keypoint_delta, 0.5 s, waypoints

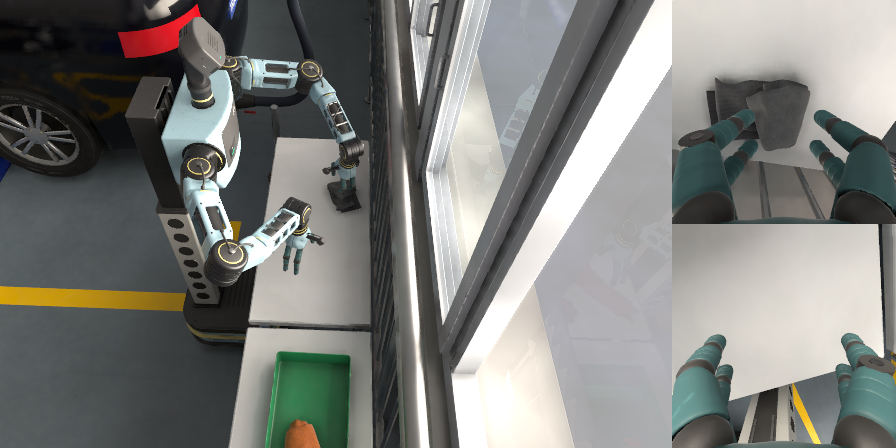R -95 1339 923, 0 100 1, -38 0 -93, 112, tips 18 -66 131, 19 66 131, -19 66 131, -19 -66 131. L 47 1378 1288, -12 96 24, -37 -27 89, 59, tips 19 38 131, 19 -37 131, -19 -37 131, -19 37 131. Base. Camera 1462, 1 79 62, 100 -2 0

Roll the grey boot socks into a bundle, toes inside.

R500500501499500500499499500t501500501i500500500m500500500r500499499 L471514605556539422505474397t500501500i500498500m500499500r500502499 B500500500
